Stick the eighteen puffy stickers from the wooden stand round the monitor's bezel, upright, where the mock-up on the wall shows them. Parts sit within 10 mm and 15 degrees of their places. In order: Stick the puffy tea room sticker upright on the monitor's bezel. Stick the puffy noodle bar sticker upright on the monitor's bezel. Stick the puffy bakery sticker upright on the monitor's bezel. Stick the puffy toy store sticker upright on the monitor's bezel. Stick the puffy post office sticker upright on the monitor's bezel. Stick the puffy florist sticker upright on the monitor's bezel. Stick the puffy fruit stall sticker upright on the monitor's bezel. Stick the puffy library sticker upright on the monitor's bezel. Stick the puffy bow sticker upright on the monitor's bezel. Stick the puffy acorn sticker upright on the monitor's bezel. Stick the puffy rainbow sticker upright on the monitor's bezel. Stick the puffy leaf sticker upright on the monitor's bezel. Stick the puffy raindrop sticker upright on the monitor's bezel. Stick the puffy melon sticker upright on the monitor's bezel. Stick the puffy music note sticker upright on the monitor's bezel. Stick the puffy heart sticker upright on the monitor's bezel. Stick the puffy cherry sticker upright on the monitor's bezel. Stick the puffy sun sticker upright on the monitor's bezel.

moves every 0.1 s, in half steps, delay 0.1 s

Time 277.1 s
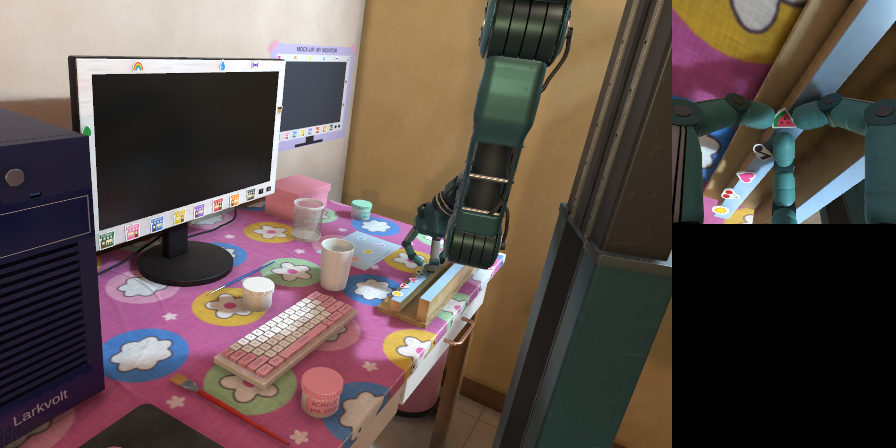C522 R567628520500600500586500449018t500482637i515508636m485509637e567579448

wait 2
Rt500505500i496498500m505497500
hold
Rt500505500i496497500m505497500
Rt500500499i496497500m505497499
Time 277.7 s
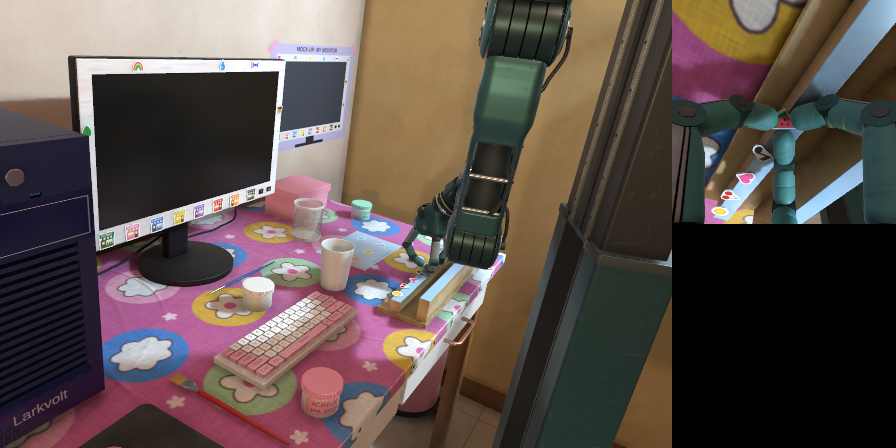C522 R567628521500600500586500449011t500486637i512507637m488507637e567579448

Rt500501498i499499499m502499498
Rt500503498i497498497m504498497
Rm503498497
hold
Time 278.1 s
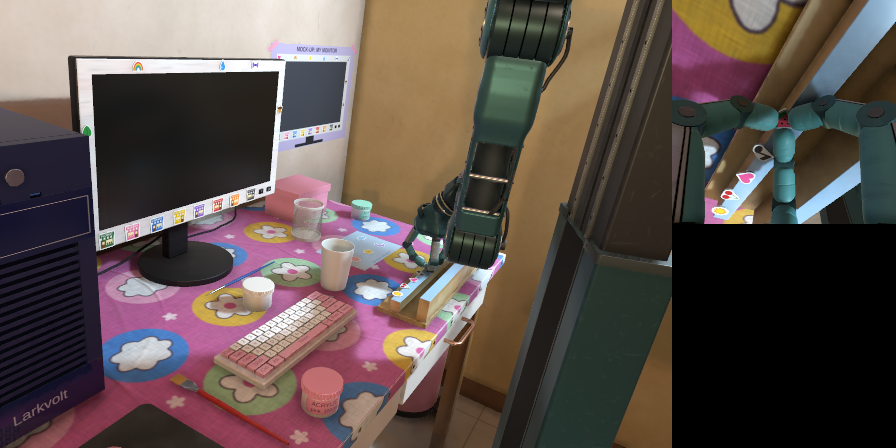C522 R567628520500600500586500449010t500486637i511507637m489506637e567579448

Rt500503498
hold
hold
R500496500
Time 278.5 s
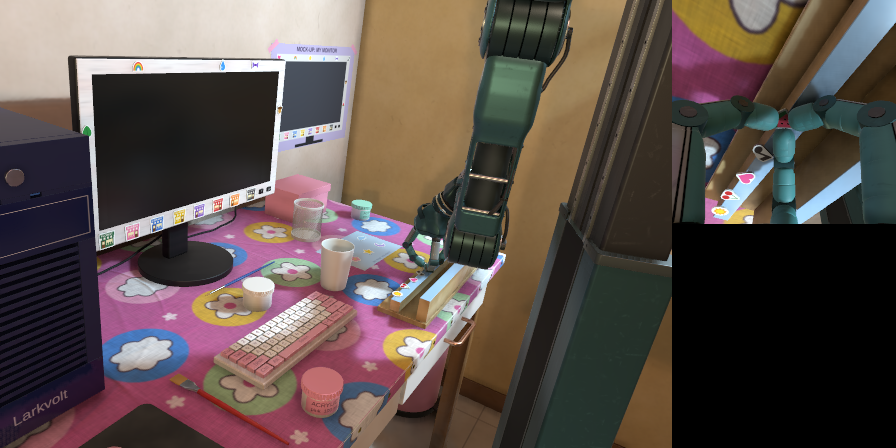C522 R567628520500600500586500449010t500486637i512507637m489506637e567579448

R500488500
R498470502507492497500
R491454502516482493500
R481444505527472489500
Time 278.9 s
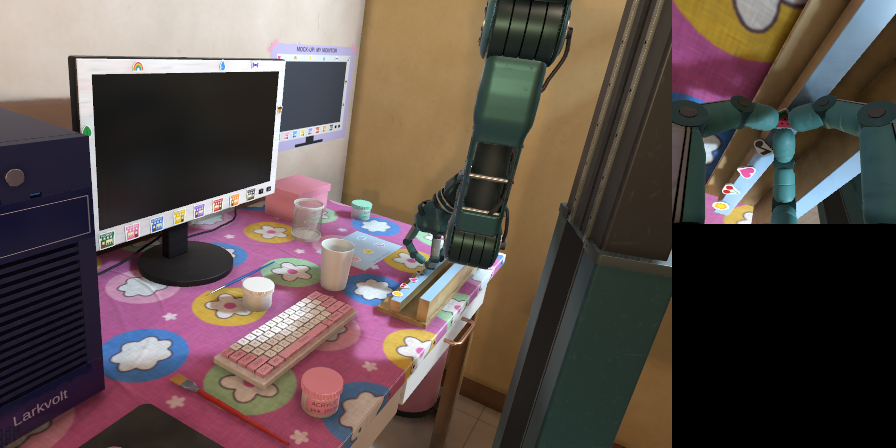C522 R567624521501600504588501453010t500486637i512507637m489506637e566579447

R470440511533462486500
R458450517536456482500
R449462523538454483500
R442468526540452483500
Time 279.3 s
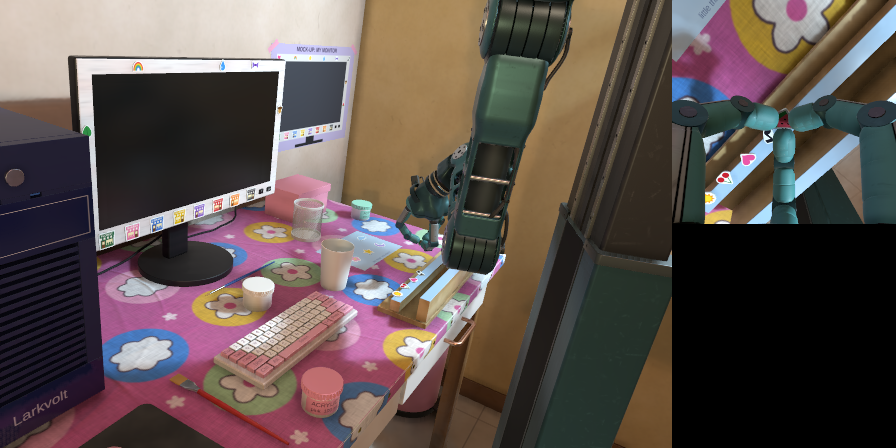C522 R560612524508595530598498480010t500486637i512507637m489506637e564579441

R440470526540452483500
R438472525538454481500
R438472525538454481500
R438472525538454481500
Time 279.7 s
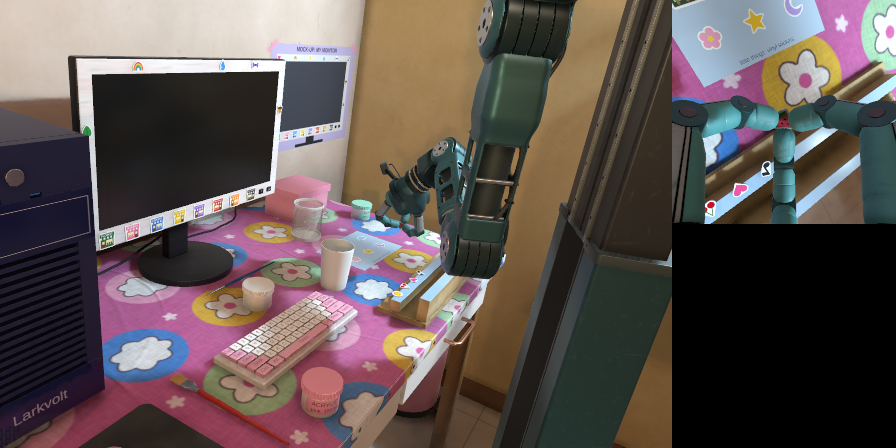C522 R546605531505581559598484513010t500486637i512507637m489506637e564580438

R436472525540454481500
R434472524540454481500
R435472522540454481500
R435472522540454481500
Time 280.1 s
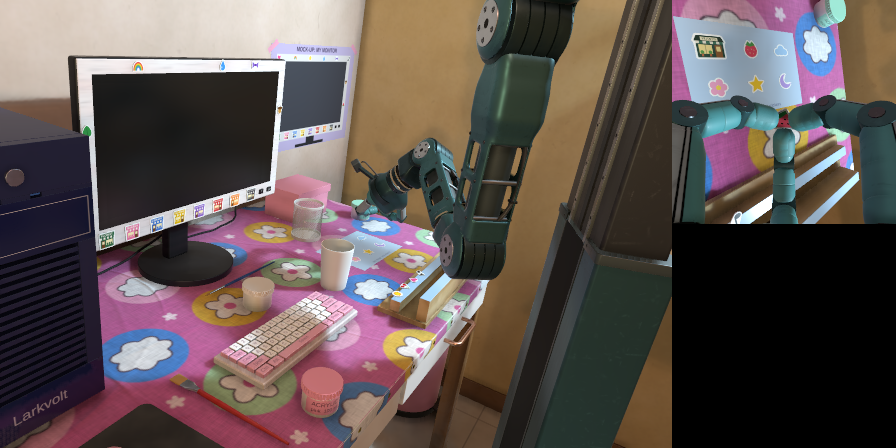C522 R532598537491560580585462538010t500486637i512507637m489506637e564580437

R433472522541454479500
R431470522541456479500
R431472522541458479500
R431472522541458479500
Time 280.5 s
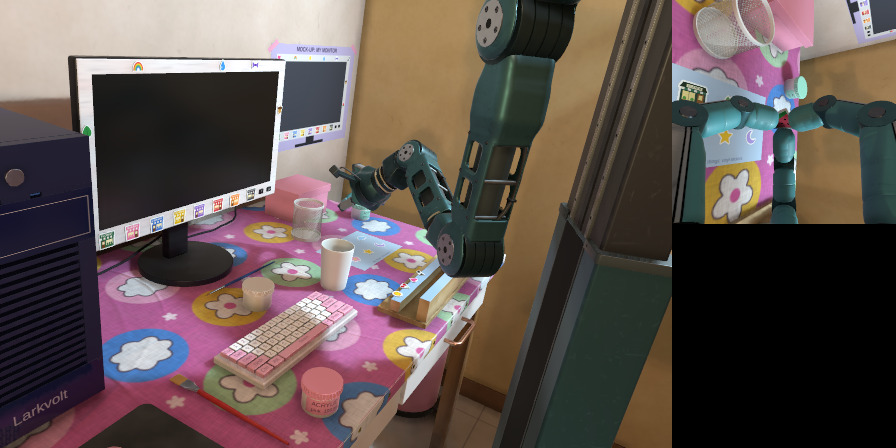C522 R516591542470537588562437547010t500486637i512507637m489506637e563579440

R431472522542456479500
R429470521542458479500
R427472519543458477500
R427472519543458477500
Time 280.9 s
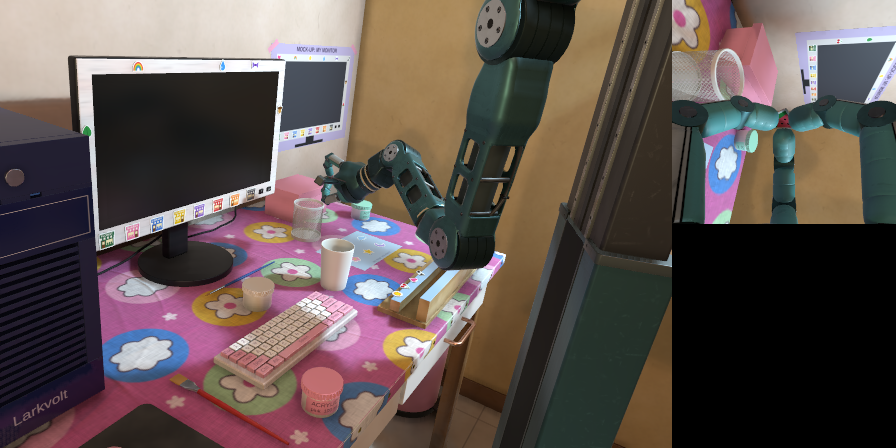C522 R500585547447516583536415539010t500486637i512507637m489506637e559579448

R429472521543460477500
R429474523541462479500
R428478525536464480500
R434486528532470483500
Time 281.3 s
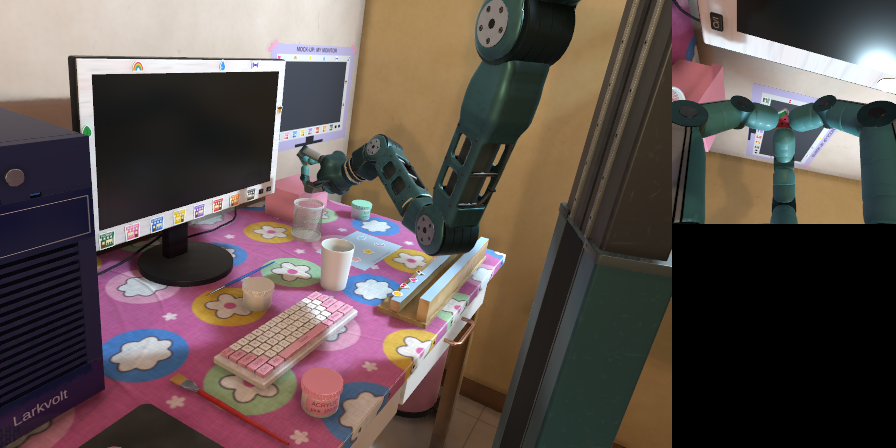C522 R484579551426503567512402517010t500486637i512507637m489506637e554576459

R442492530525476488500
R452494526518482491500i497497497m502498498
R464496520513488494500
R482500511507494497500
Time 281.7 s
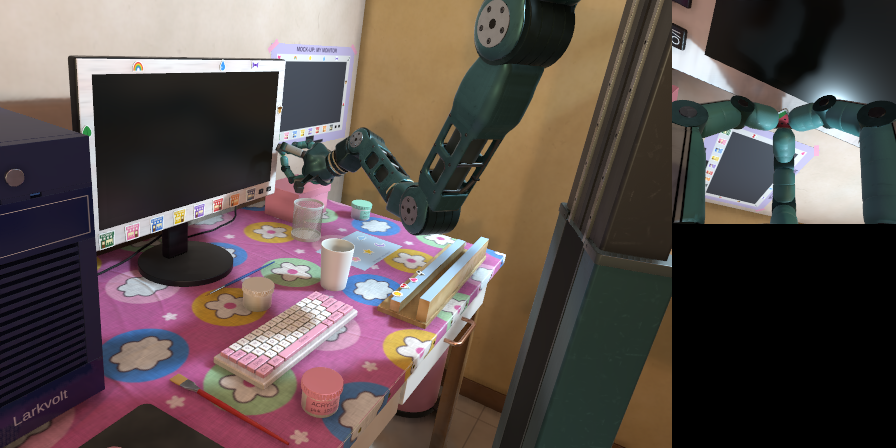C522 R472577557416499554502400501010t500486637i512507637m489506637e548572468

hold
hold
R500498500
hold
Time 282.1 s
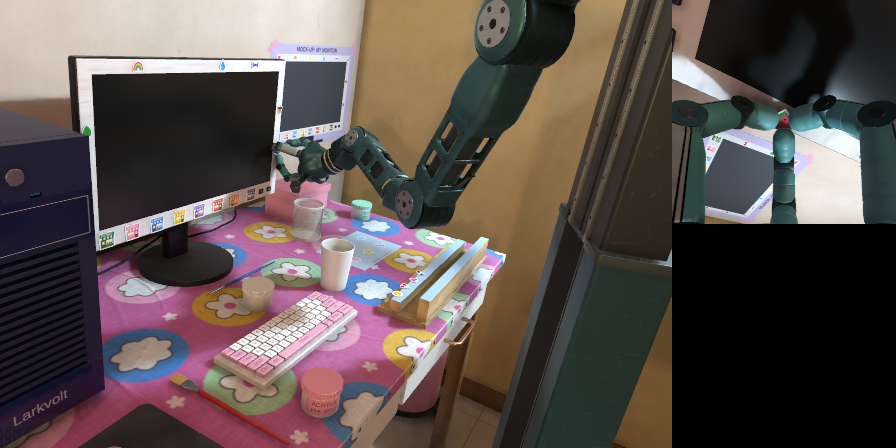C522 R470577558415498552502400499010t500486637i512507637m489506637e548572469

R495500503
R493500507
hold
R498500502
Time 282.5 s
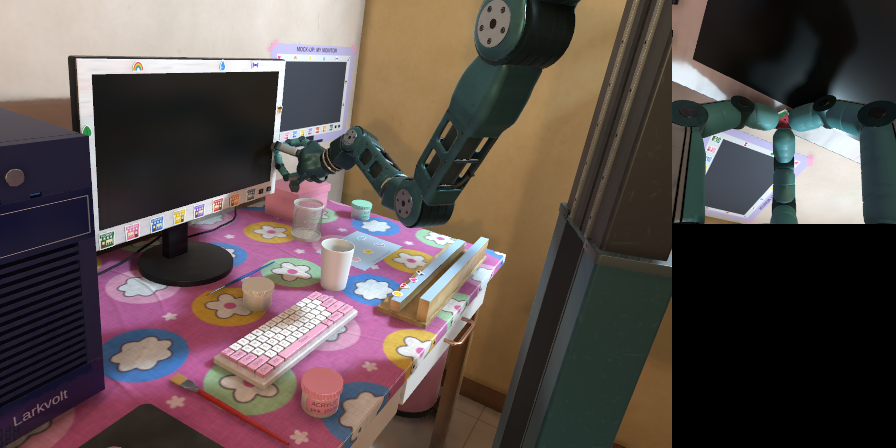C522 R469576559415498552502400499010t500486637i512507636m489506637e547571470

hold
hold
Rt500504498i496496497m503497498
Rt500505497i493495495m506496496
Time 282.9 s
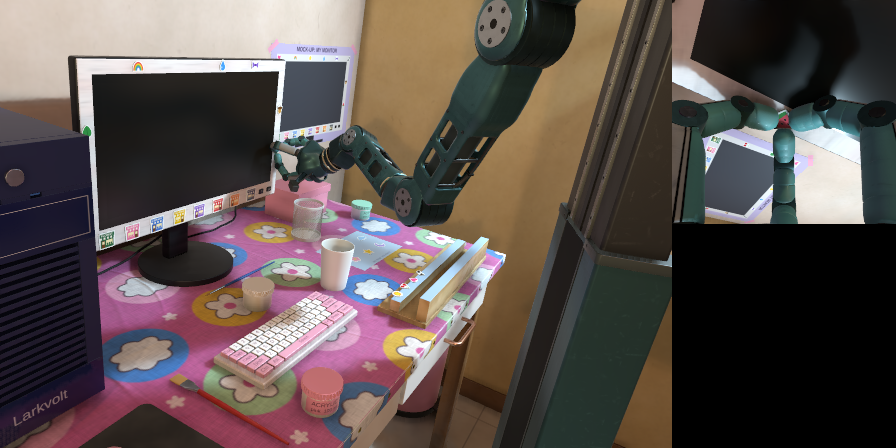C522 R469576559415498552502400499010t500486637i512507636m489507637e547571470

Rt500506496i492494494m507495495
Ri492494494m507495495
R496500501i492494494m507495495
R493500503i492494494m507495495
Rt500507496i492494494m508495495
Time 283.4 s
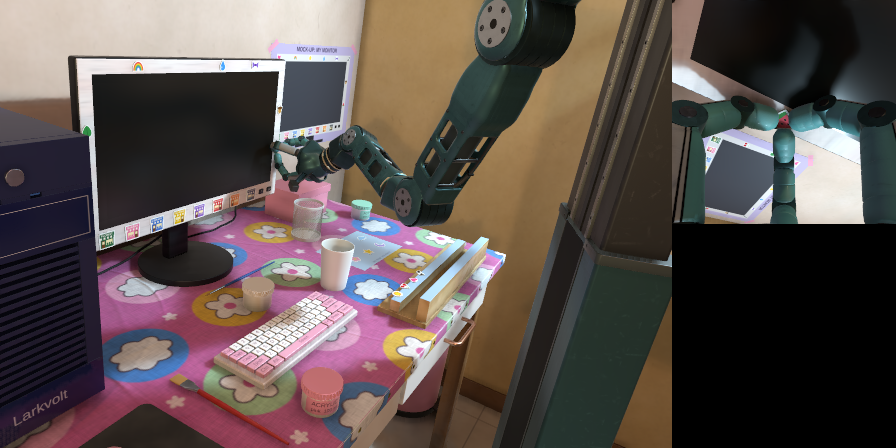C522 R469576559415498553502400499010t500486637i512507636m489507637e547571470

Rt500507495i491493492m509494494
Rt500508494i490493491m510494493
Rt500509494i489492491
R498502502i489492491
Ri489492491
Ri489492491m510493492
Ri489492491
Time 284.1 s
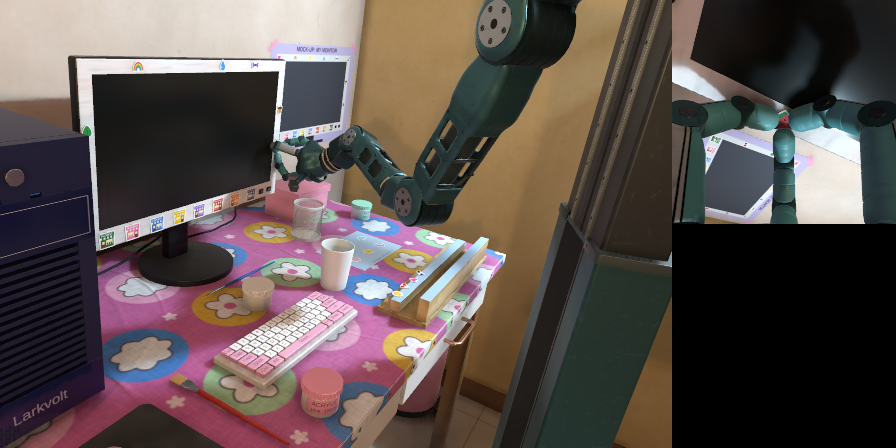C522 R469576559415498553502400499010t500486637i512507636m489507637e547571470

R500500500i489492491
Ri489492491
Ri489492491
Ri489492491
Ri490493492m510494493
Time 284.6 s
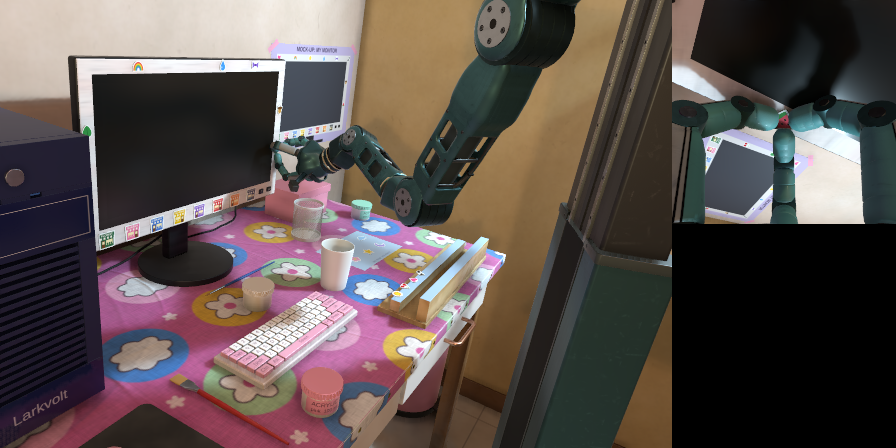C522 R469576559415498552502400499010t500486637i512507636m489506637e547571470

R498500502t500504497i495496496m505497497
Rt500499500i499500500m501500500
Ri501500500m499501500
Rt500498500i501501500
Rt500499500
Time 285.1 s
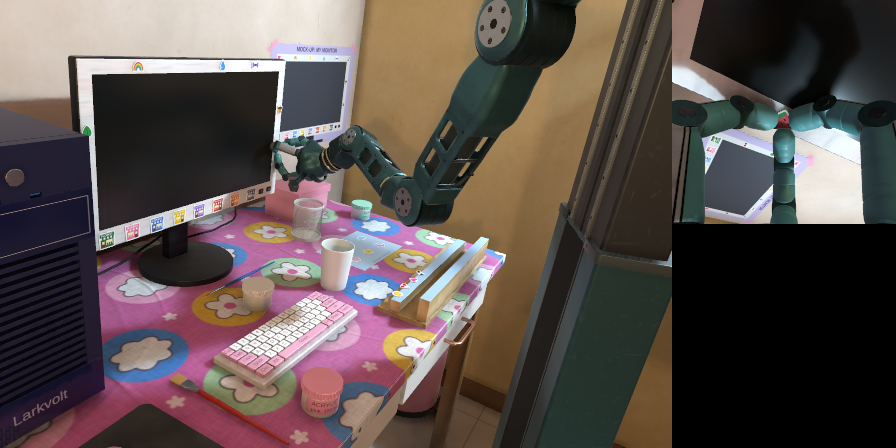C522 R469576559415498552502400499011t500485637i512507636m488507637e547571470

hold
hold
R502500498t500496501i503502500m496502501
R509500494t500494501m494503501
R527502485491506502500t500496500i503502500m495503500
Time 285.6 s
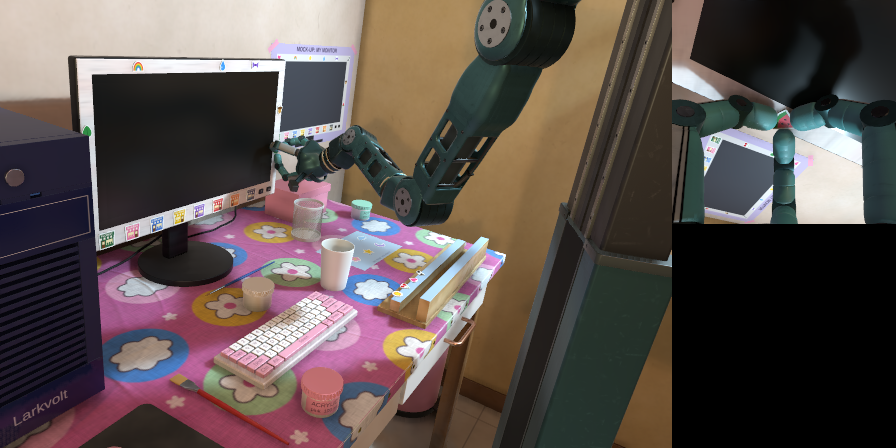C522 R469576559415498552502400499016t500483637i514508636m486508637e548571470

R546504474483514505500t500499499m498501499
R563508469474524509500t500501499
R571514470467532514500
R573524477460536517500
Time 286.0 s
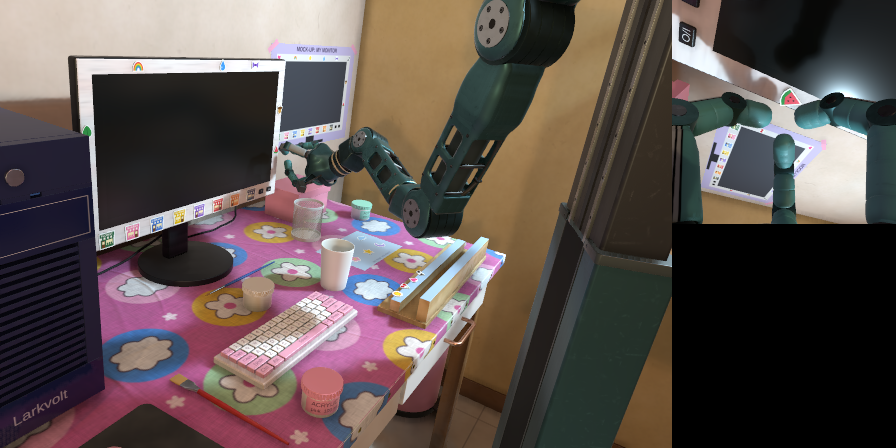C522 R480578554423503563508401514022t500481636i516509636m483510636e554576460

R570530487456538518500
R565532490456540520500
R565534490456542520500
R565532488456542518500
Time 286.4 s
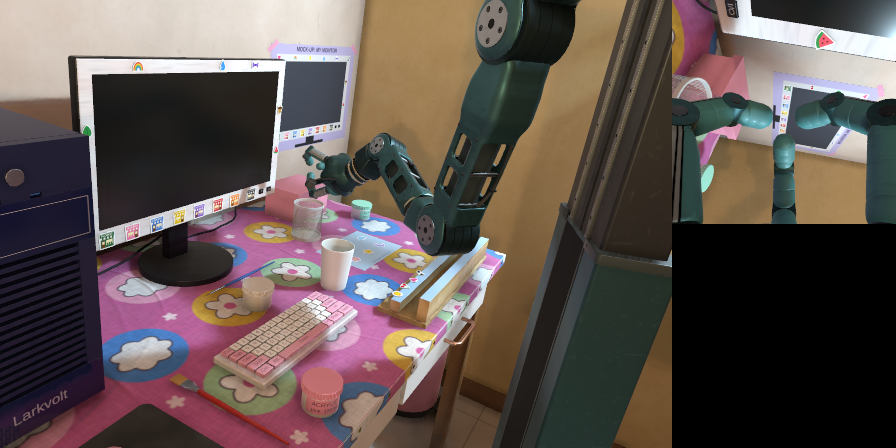C522 R496585551443517580529413540021t500481636i516509636m483510636e558578451

R564528483456542516500
R564526481456542516500
R565526480456544516500
R563524477458544517500
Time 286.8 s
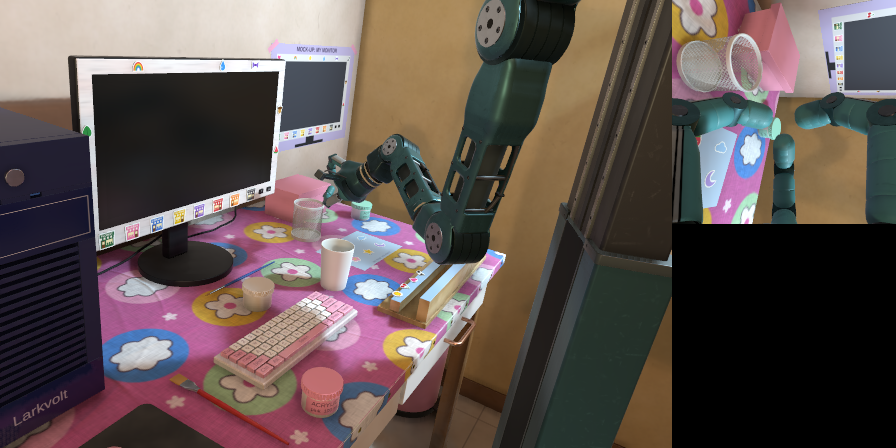C522 R511592547466539585554434552021t500481636i516509636m483510636e560579447

R564522473458544517500
R565520469458546517500
R563520467459546515500
R562520463461546515500
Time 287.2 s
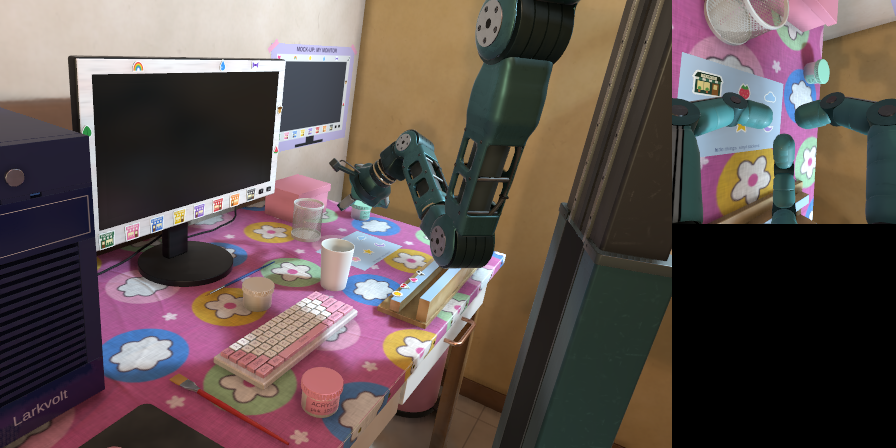C522 R526597540487562577578458547021t500481636i516509636m483510636e562579445

R563520459461548515500
R561522456461548515500
R561522456463548515500
R559524454463548515500
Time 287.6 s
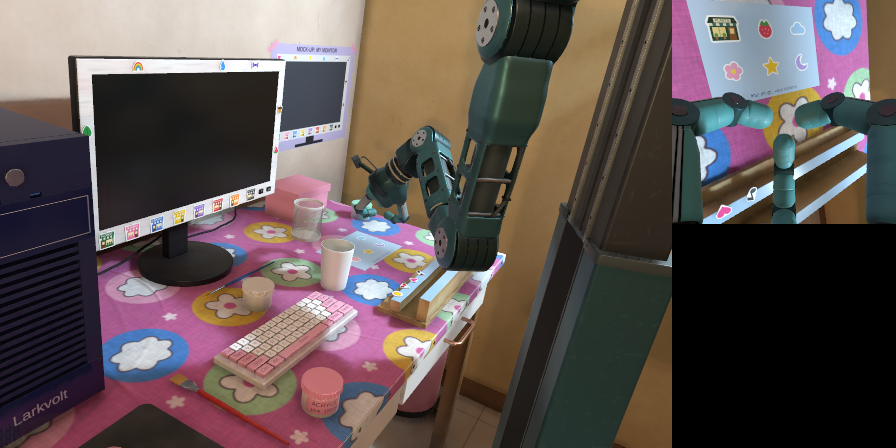C522 R540602531503582557595480525021t500481636i516509636m483510636e563579443

R560526452465548516500
R558530452465550516500
R558532452465550516500
R549538454467546514500
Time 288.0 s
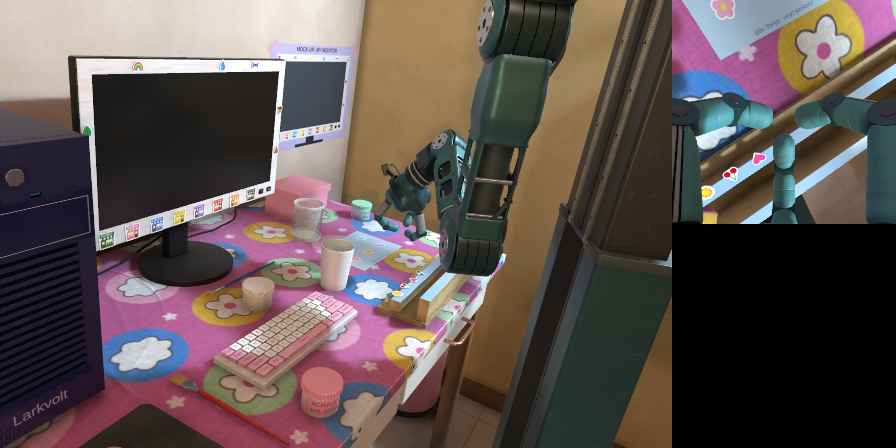C522 R553609519508595530599494492021t500481636i516509636m483510636e564579440

R542542461469544513500
R529548475473538513500
R519552485480530510500
R510548492484522507500
